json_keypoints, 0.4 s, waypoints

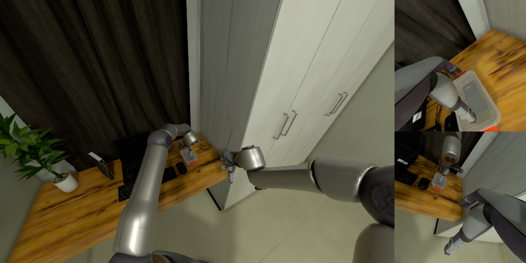R 492 80 240, 0 0 -100, 83 56 0, 106, tips 16 -12 136, 28 115 137, 6 116 138, -18 116 134. L 665 411 66, -1 -2 -100, -59 -81 2, 106, tips 17 12 136, 28 -115 137, 5 -115 138, -18 -116 134. Camera 49 37 803, 72 34 -61, 43 -90 0
{"right": {"points": [492.0, 79.6, 360.3, 440.0, 44.4, 240.3, 544.0, 114.8, 240.3], "thumb": [16.4, -12.2, 135.7], "index": [28.4, 114.7, 137.3], "middle": [5.5, 115.8, 137.9], "ring": [-17.6, 115.8, 133.9]}, "left": {"points": [666.6, 413.2, 186.4, 628.5, 360.0, 67.8, 702.1, 461.8, 65.1], "thumb": [16.6, 12.2, 135.7], "index": [28.4, -114.5, 137.4], "middle": [5.5, -115.5, 138.0], "ring": [-17.6, -116.0, 133.8]}}

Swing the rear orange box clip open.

{"left": {"points": [669.9, 417.4, 174.3, 626.7, 356.9, 61.1, 699.4, 458.6, 48.7], "thumb": [16.7, 12.1, 135.8], "index": [28.8, -114.5, 137.0], "middle": [5.5, -115.7, 137.9]}}
